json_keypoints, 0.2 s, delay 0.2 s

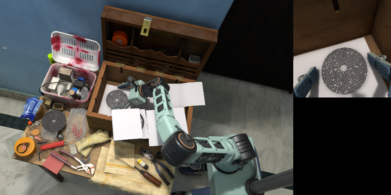R 542 -300 29, 66 -13 -74, -21 -98 -1, 123. Camera 538 290 1240, -11 -44 -89, -99 2 11
{"arm": {"points": [463.1, -283.9, 118.4, 556.8, -229.7, 30.0, 527.3, -369.7, 28.7]}}

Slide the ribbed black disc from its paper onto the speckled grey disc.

{"arm": {"points": [461.0, -283.8, 160.2, 554.7, -229.3, 72.0, 525.2, -369.3, 70.3]}}
